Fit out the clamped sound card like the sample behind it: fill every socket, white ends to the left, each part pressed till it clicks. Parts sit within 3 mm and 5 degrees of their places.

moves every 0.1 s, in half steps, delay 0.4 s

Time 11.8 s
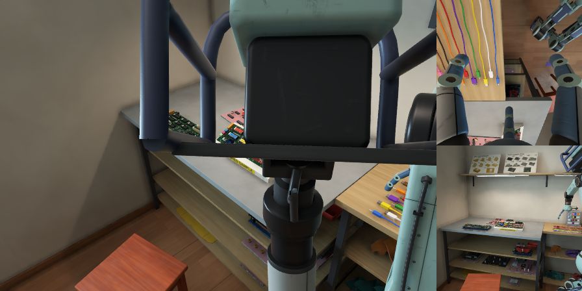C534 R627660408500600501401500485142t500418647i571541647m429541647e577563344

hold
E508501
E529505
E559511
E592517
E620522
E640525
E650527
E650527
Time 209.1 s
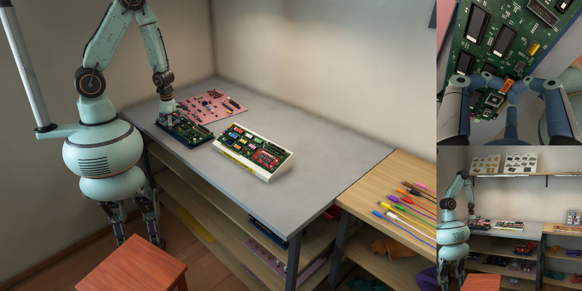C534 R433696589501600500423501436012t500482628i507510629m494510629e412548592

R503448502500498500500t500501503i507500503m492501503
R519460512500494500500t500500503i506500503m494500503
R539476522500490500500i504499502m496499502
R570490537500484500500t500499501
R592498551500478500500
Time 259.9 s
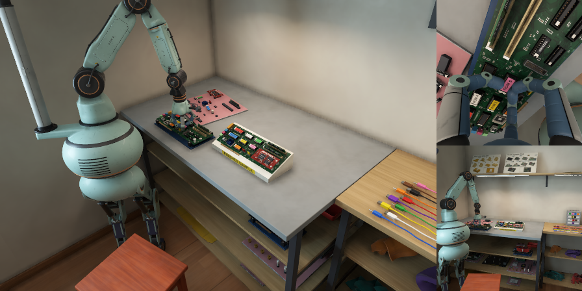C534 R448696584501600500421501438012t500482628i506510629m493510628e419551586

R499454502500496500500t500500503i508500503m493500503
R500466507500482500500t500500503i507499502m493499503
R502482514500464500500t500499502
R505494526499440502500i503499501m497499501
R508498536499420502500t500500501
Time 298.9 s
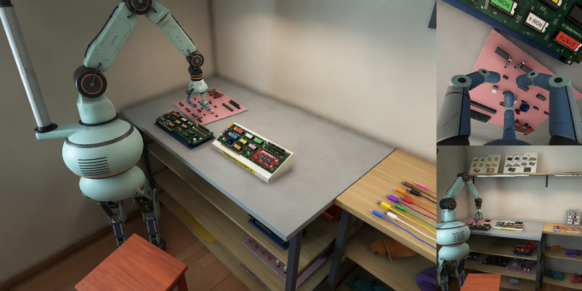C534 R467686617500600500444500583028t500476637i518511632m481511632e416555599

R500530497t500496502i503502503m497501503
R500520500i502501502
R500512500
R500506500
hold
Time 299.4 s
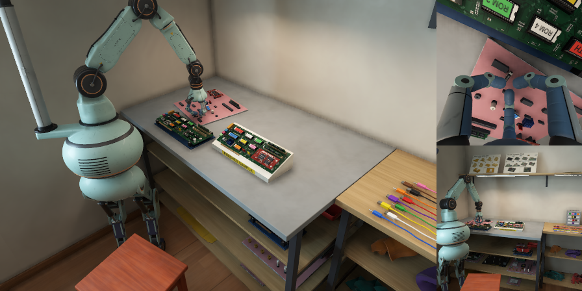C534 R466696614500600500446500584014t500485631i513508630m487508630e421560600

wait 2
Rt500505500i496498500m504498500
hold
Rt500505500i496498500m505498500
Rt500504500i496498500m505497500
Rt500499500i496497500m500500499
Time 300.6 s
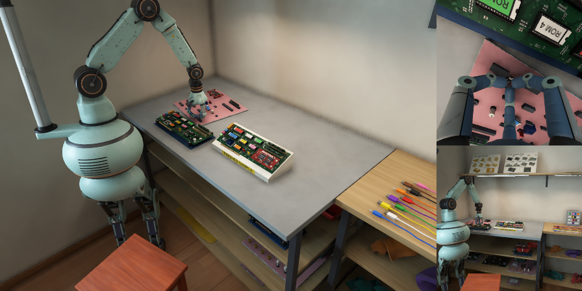C534 R466699614500600500447500585009t500487633i510507633m490507634e422562601

R500486500
R500468500
R500448500
R499434494500504500500
R501434478500516500500
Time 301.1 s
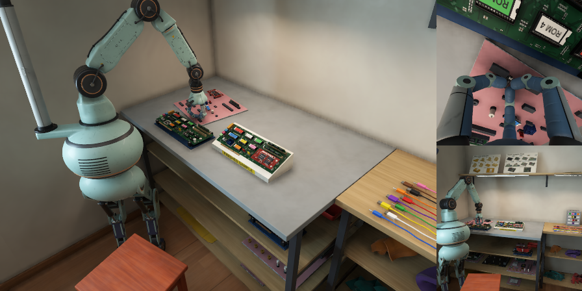C534 R466699614500600500447500585007t500486633i509506633m491506633e422562601

R503444460499532502500
R507464430499554502500
R509484404500574500500
R509494387500588500500
R508500379499594502500
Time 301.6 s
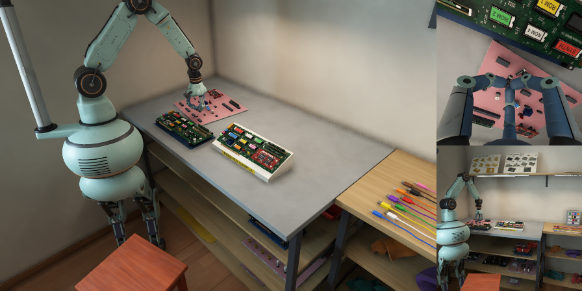C534 R466685612500600500451500587007t500486633i508506632m492506632e415553596

R509500382497594500500
R509500384498590499500
R507502400498578499500
R505504419497562500500
R504504451497538500500
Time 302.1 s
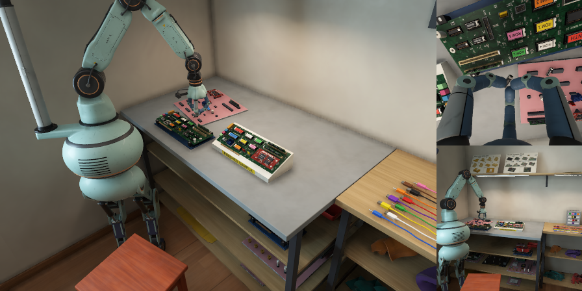C534 R468680586500600501520499598007t500486633i508506632m492506632e416547583

R502504477500520500500
R500504493
R501502498
R500500500497500500500
R500500500
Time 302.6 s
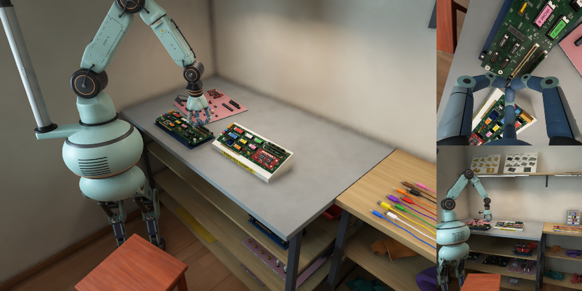C534 R470680561500600500575500566007t500486633i508506632m492506632e419547570

hold
hold
R496510502
R492522501
R486532502
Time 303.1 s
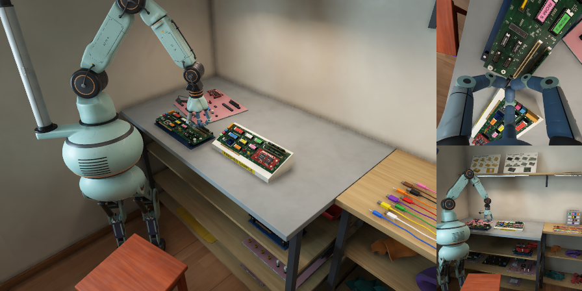C534 R470681560500600500578500563007t500486633i508506632m492506632e419548570

R486536502501498498500
R490536503
R492534501
R497524500
R500516500
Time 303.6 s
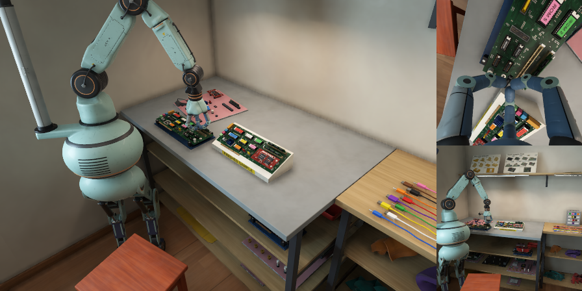C534 R468685560500600500578500563007t500486633i508506632m492506632e421549570

R500510500
R500508500
R500508500
R500506500
hold
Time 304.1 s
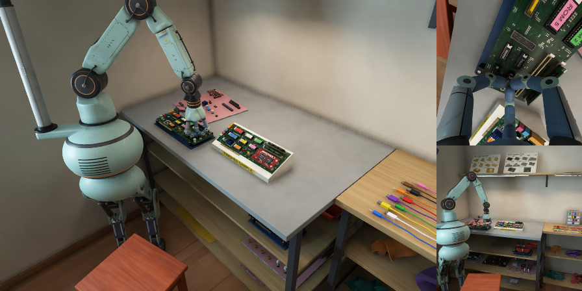C534 R466693561500600500577500564007t500486633i508506632m492506632e426553570

hold
Rt500501499i500499499m500499499
R500498500t500500501i500500499m500499500
R500486500t500498500i502501500m498501500
R498470499t500495500i504502500m496502500
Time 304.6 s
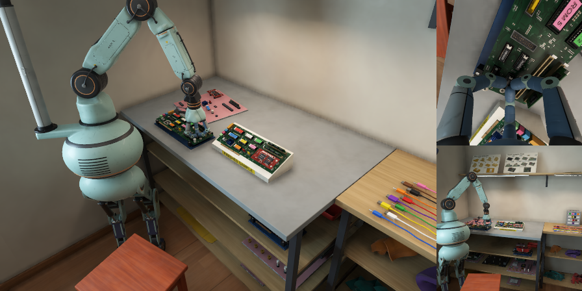C534 R466694561501600500577499564007t500487633i508506632m492506632e427554570

R500458500t500491500i509505501m490506500
R501454506t500493500i509504501m491504500
R499466522500502500500
R498480543500506503500
R496492572500510503500
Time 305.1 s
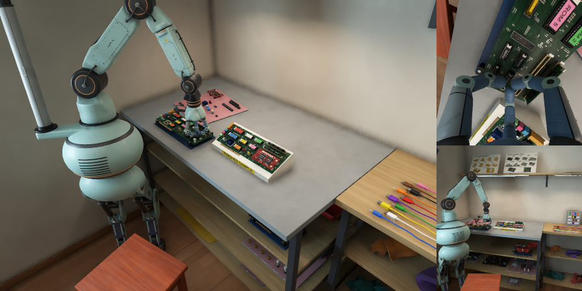C534 R466691561501600500577500564011t500484633i510507632m490507632e425552570

R496498599500512500500
R495500616501514498500t500501500
R493500622500516500500
R493502622500516500500
R495502621503514500500
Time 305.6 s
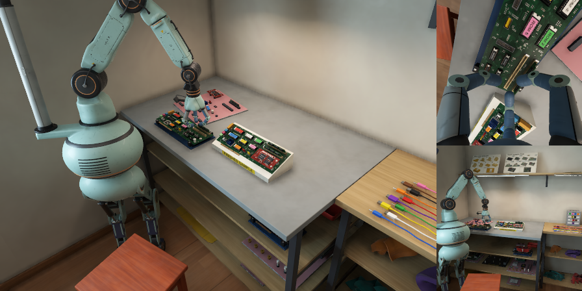C534 R466683570500600500580500560028t500477633i519511633m482511632e418548576

R495504606503512500500
R497506585502510501500
R497508550502508501500
R499508524
R501504508
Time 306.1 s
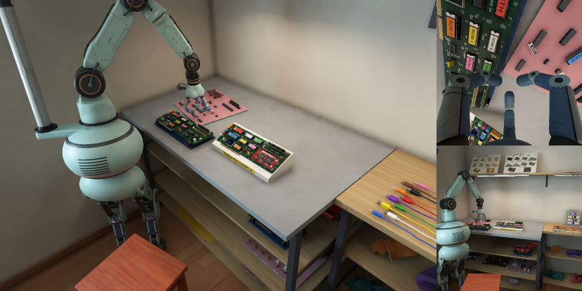C534 R464683603500600500587500549027t500478633i519511633m482511632e414550592

R500502503
hold
hold
hold
Rt500496505
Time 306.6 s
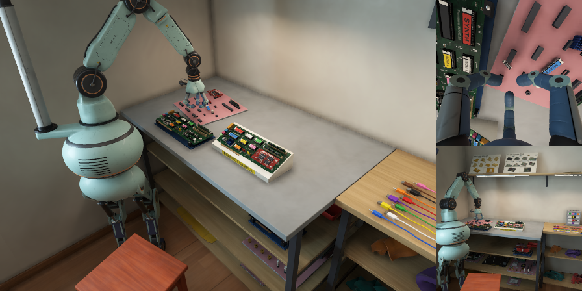C534 R464685617500600500590500543027t500478633i519511633m482511632e414553599

hold
Rt500497504
Rt500499502
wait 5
R496510502
R491522506
R487532510500498500500
R487536510
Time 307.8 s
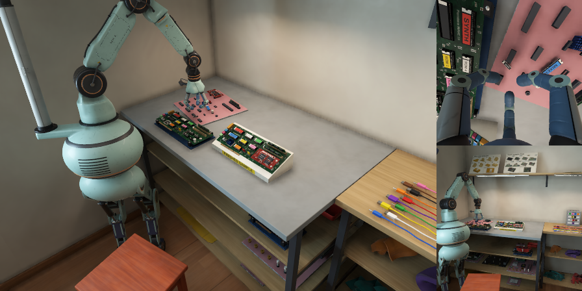C534 R464685617500600500590500544030t500474639i519511633m482511632e414553599

R490536507500498500500
R494534505
R498526503
R499518502
R500510500
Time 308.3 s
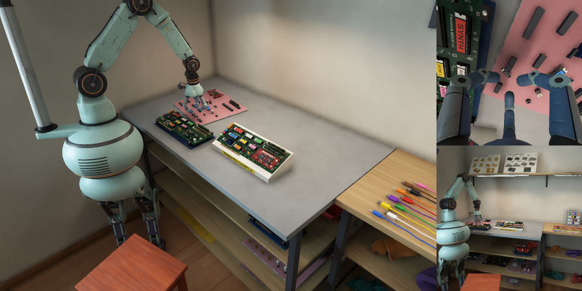C534 R461691618500600500590500544030t500474639i519511633m482511632e416556601

R500506500
R506504499
R512502497
R515500496
R514500495
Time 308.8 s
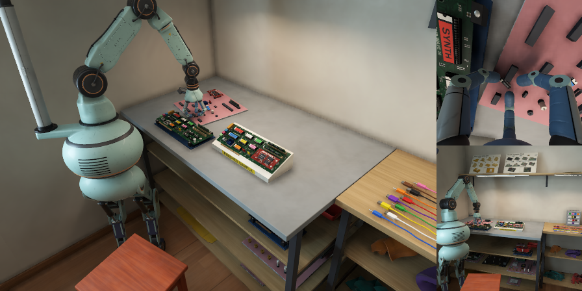C534 R460698619500600500589500545030t500474639i519511633m482511632e418560604

R512500497
R514500498
R515500496
R515500496
R515500496
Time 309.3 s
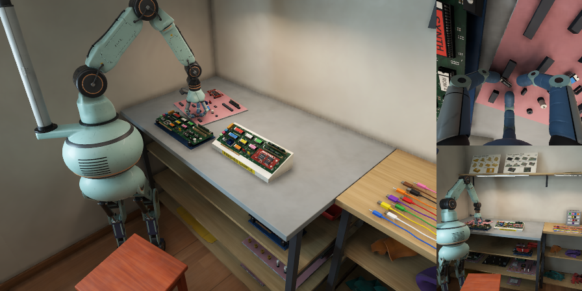C534 R463698618500600500589500545030t500474639i519511633m482511632e420561603

R512500497
R507500498
hold
R499494502
R496488502
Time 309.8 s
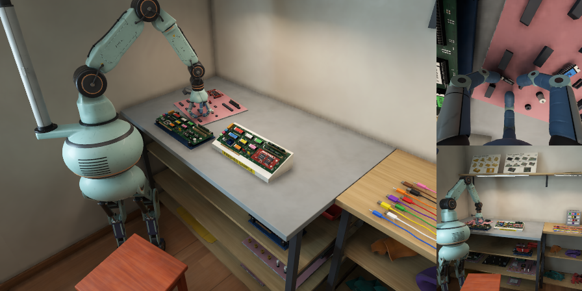C534 R467698618500600500589500545030t500474639i519511633m482511632e422562602

R497478500
R500468500
R500456500
R500450500500496500500
R500460500500484500500
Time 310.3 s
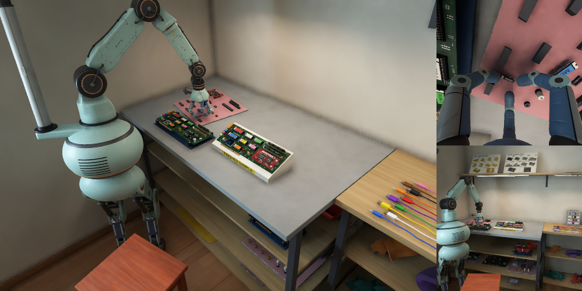C534 R468697617500600500589500545030t500474639i519511633m482511632e422562602

R500476503500468500500
R499490504500444500500
R500496507500424500500
R500500507500412500500
R500500507500406500500
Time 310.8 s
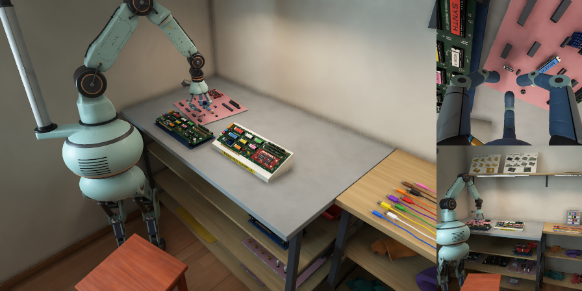C534 R468686617500600501587500550030t500474639i519511633m482511632e416555599

R498500509500406500500
R498500509500406500500
R497500508500404500500
R498500506500408500500
R499500504500420500500
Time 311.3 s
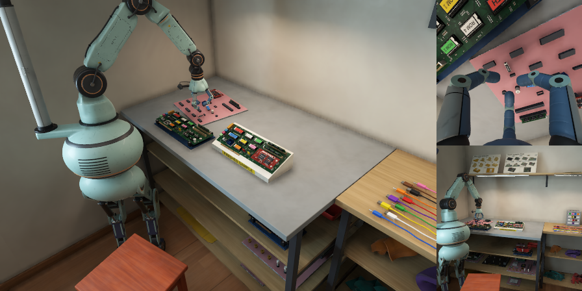C534 R467684619500600500533500594030t500474639i519511633m482511632e415555599

R499500504500436500500
R499500504500460500500
R500500503500482500500
R500500500500492500500
hold
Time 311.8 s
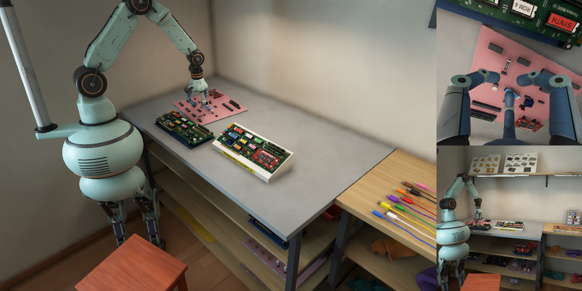C534 R467684621500600500451500587030t500474639i519511633m482511632e415555600

hold
R500500500500506500500t500507495i496497500m503498500
R501500498500516500500t500512491i495497497m505497497
R500500497500538500500t500507495i497498500m503498500
R499500494500560500500t500506496i495497497m505497497
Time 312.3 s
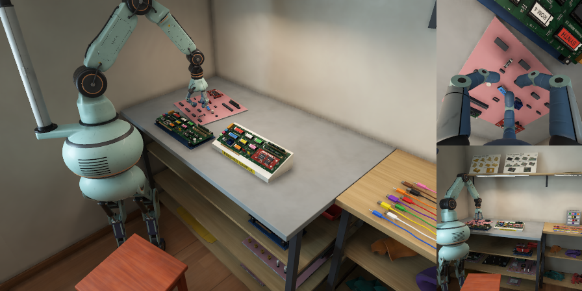C534 R467684622500600500434500575030t500474639i519511633m482511632e415555601

R498500493500580500500t500498500i501500501m499500501
R496500492500594500500t500503498i495497497m505497497
R497500490500602500500t500498502i502501502m498501502
R499500492500602500500
R498500493500602500500
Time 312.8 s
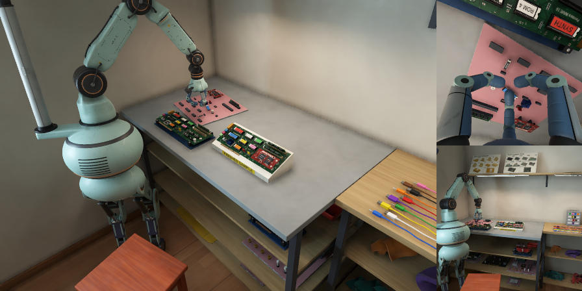C534 R467684621500600500458500591017t500484632i514508632m486508631e415555600

R498500493500604500500t500499500
R497500490500602500500
R497502490500602500500
R499502492500602500500
R499500492500602500500
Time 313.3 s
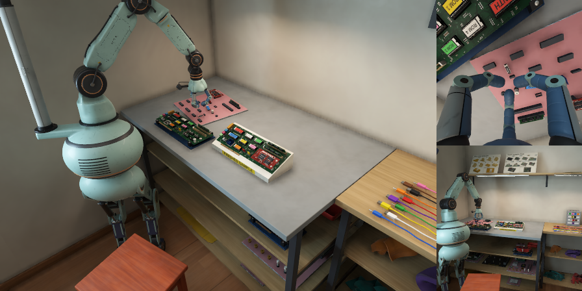C534 R466684619500600501548499588018t500483633i515508633m485509632e415554599

R499498492500602500500
R497500490500602500500
R496500492500602500500
R498500493500598500500
R499500494500584500500
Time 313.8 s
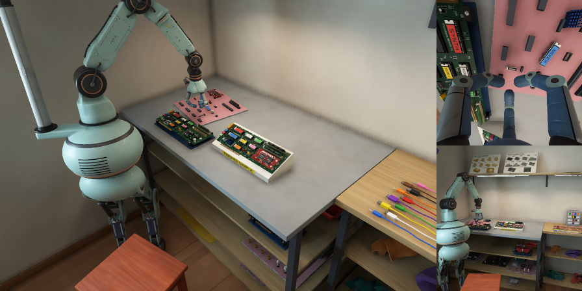C534 R466685616500600500600500510019t500483632i515509633m485509632e415553598

R499500494498568499500
R498500496498544499500
R498500499500520500500
R500500500500508500500
hold
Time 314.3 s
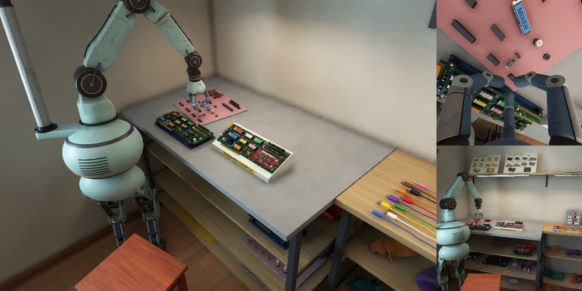C534 R465685614500600500569500427019t500483632i515509633m485509632e414553597

hold
R502510504502500501500
R506524509
R506534512
R506540512
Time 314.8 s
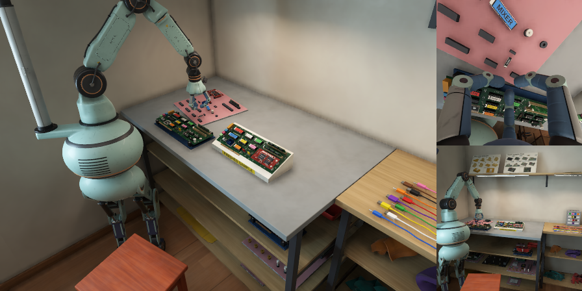C534 R465685614501600500551499414019t500483632i515509633m485509632e414553597

R507540510
R504538508500502500500
R500530503
R500522500
R502512501
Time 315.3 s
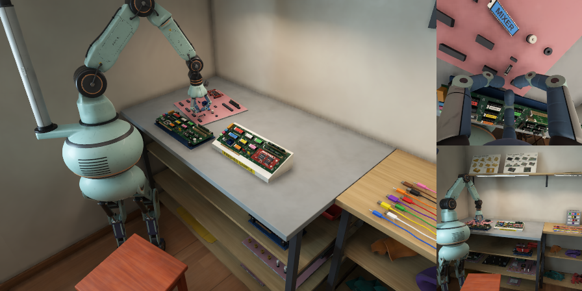C534 R466691616500600500551500414019t500483632i515509633m485509632e418557600

R500506500
hold
hold
R500500500
hold
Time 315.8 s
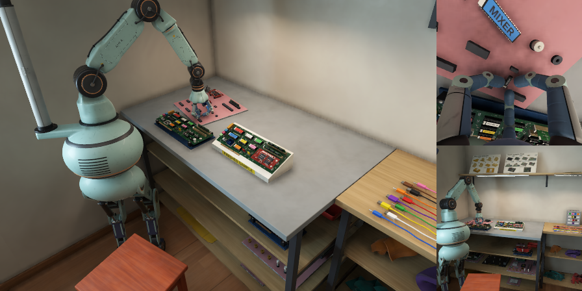C534 R467699617500600500550500414019t500483632i515509633m485509632e422563602

Rt500505500i495497500m504498500
hold
Rt500505500i495497500m504498500
Rt500504500i495497500m504497500
Rt500499500i500500499m504497500
R500502500m505497500
Rm505496499
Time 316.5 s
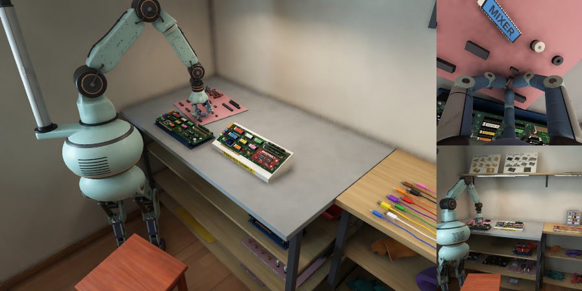C534 R467699617500600500550500414012t500486632i512507633m487507632e422563602

Rt500502499i498498499m501498498
Rt500503499i497498499m501498498
Rm500498498
Ri498498499
hold
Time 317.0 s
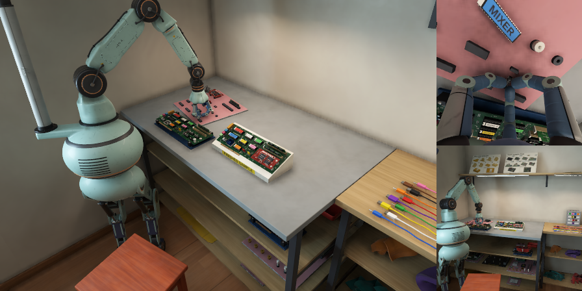C534 R467699617500600500550500414008t500486633i511507632m492506634e422563602

hold
R500486500
R500468500
R500448500
R499434494500504500500
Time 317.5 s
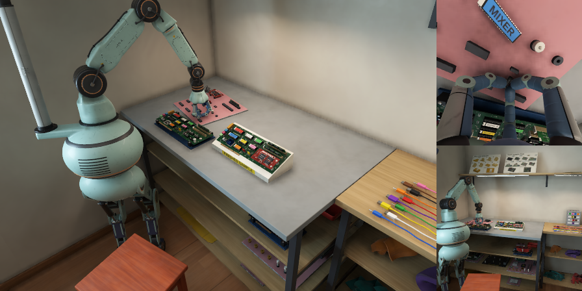C534 R467699617500600500550500414007t500486633i509507632m492506633e422563602

R495432476500516500500i500497499m500497499
R492442454500530500500
R486464422499552502500i499498499m501498498
R480484393499572502500
R478496376500584500500
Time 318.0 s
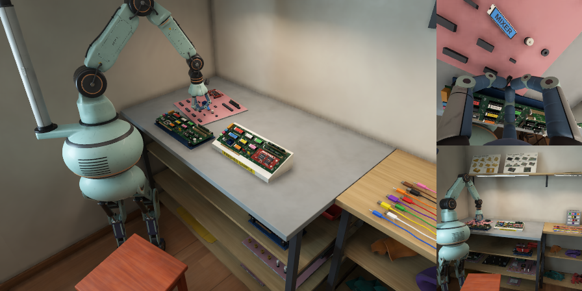C534 R466686616500600500548500412007t500486633i508506632m492506633e417556599

R477498368498590499500
R475500366497590500500
R477500370499588502500
R480502390499576502500
R484504411497562500500
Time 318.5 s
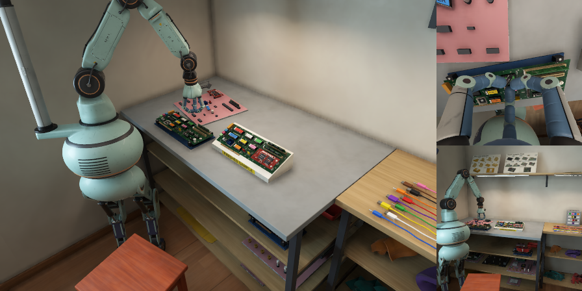C534 R462680589500600501488501401006t500486634i508506632m492506632e412546586

R489506442497540500500
R495506474497518500500
R499504492497506500500
R500502497
hold
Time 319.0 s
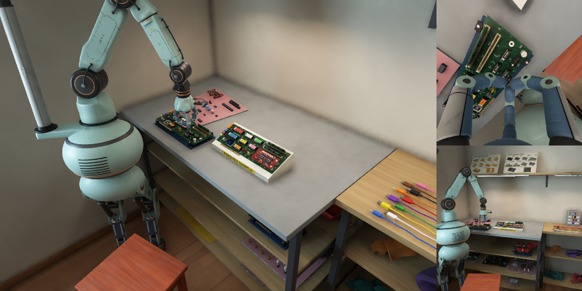C534 R456680559500600501427501432006t500486634i508506632m492506632e412542570

hold
hold
R504510498500502500500
R508522496
R514534495
R514538495
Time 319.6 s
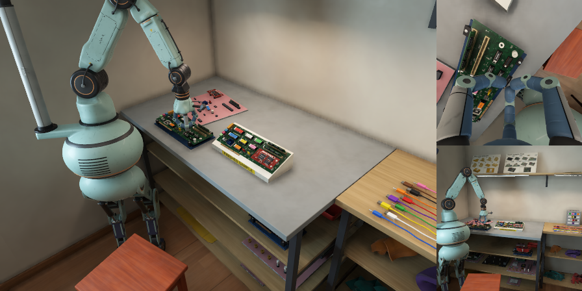C534 R456681557500600500424500436006t500486634i508506632m492506632e413543569

R512536497
R507530498
R503522500
R500516500
R500510500
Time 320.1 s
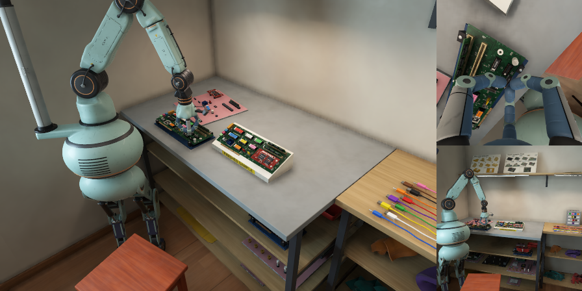C534 R458687556500600500423500436006t500486634i508506632m492506632e419547568

R500508500
R500508500
R500506500
R500506500
hold
